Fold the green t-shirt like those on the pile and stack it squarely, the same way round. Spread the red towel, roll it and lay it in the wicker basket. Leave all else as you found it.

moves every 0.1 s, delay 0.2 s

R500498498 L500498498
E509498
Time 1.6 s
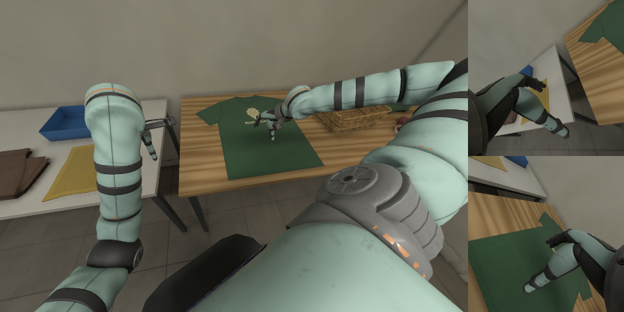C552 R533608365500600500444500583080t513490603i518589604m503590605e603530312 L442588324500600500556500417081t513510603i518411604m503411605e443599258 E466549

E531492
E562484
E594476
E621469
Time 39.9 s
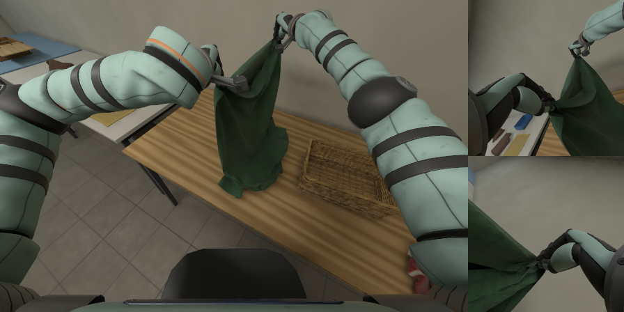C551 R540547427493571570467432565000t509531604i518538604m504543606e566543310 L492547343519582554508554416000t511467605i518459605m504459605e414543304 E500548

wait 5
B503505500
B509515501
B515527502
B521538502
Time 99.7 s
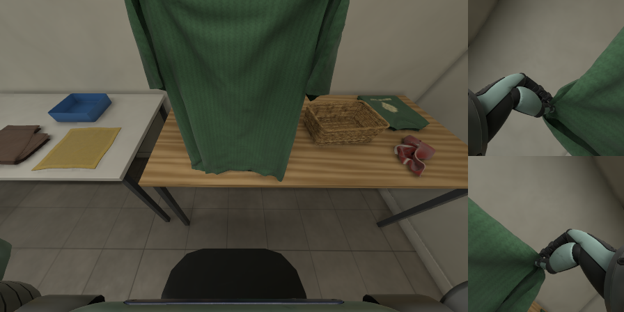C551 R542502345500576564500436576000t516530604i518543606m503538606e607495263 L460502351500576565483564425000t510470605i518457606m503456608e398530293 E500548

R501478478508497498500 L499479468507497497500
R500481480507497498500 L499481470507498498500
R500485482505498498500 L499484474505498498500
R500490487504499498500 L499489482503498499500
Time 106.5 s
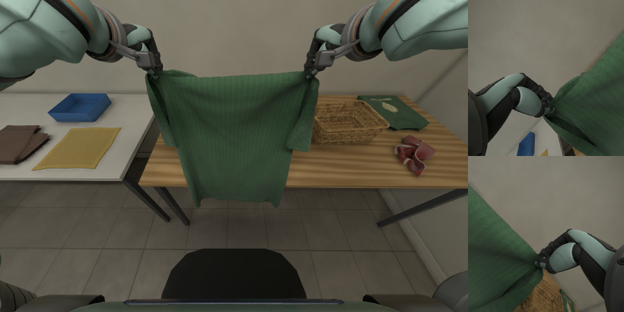C551 R543542341500592539490462592000t517530605i518542606m504537605e613506269 L459542340499592539493539408000t510470605i518458605m503456608e389538287 E500548

R500531520 L500531520
R500531519 L500531519
R500530519 L500531519
R500530519 L499530519
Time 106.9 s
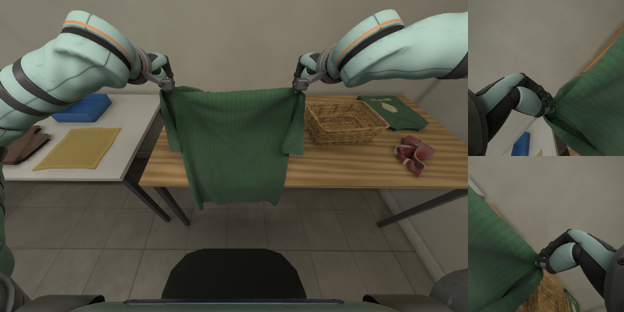C551 R543557351500593537490463592000t517530605i518542606m504537605e610511278 L459557350499593538493538408000t510470605i518458605m503456608e390550290 E500548

R500530519 L499530519
R500530519e491515517 L500530519
R500530520 L500530520
R500530521501500500500 L500530521501500500500
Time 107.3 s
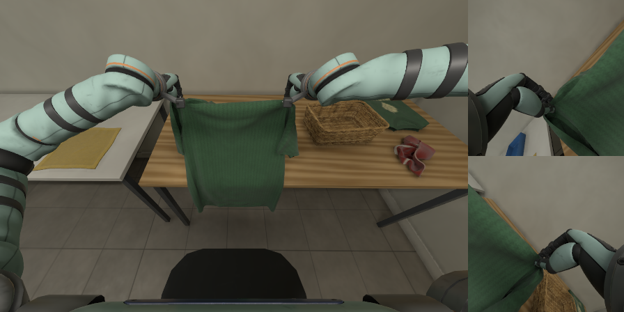C551 R543571360500593537490463592000t517530605i518542606m504537605e608519286 L458571359499593538493538408000t510470605i518458605m503456608e392560290 E500548

R500529521502500500500 L500529521502500500500
R500529521504500500500 L500529521504500500500
R500528521506500500500 L500528521506500500500
R500528522506500501500 L500528521506500500500
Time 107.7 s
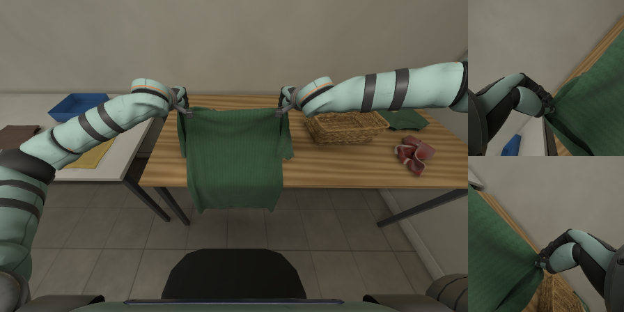C551 R543585370500592538490462592000t517530605i518542606m504537605e604527293 L458585369499592539493538408000t510470605i518458605m503456608e395569291 E500548

R500528522506500500500e489529513 L500528522506500500500
R500528523506500500500e487527512 L500528523506500500500
R500527523506500500500e486529511 L500528523506500500500
R500526523506500500500e485531510 L500527524506500500500
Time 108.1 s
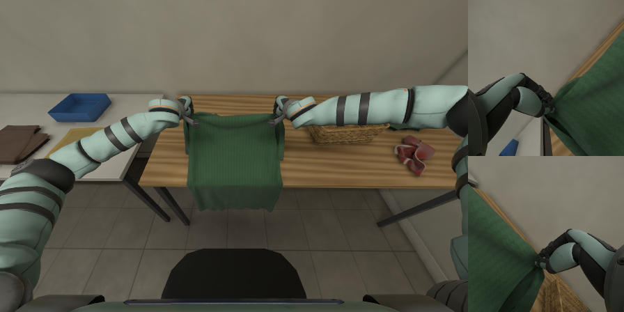C551 R542598381500589545490455589000t517530605i518542606m504537605e599539299 L458598380499589546492546411000t510470605i518458606m503456608e399577291 E500548

R500526523506500500500e483532509 L500526523506500500500
R500524522506500501500e482530508 L500523521506500499500
R500519519505500501500 L500519518505500499500
R500513512504500500500 L500513512503500500500
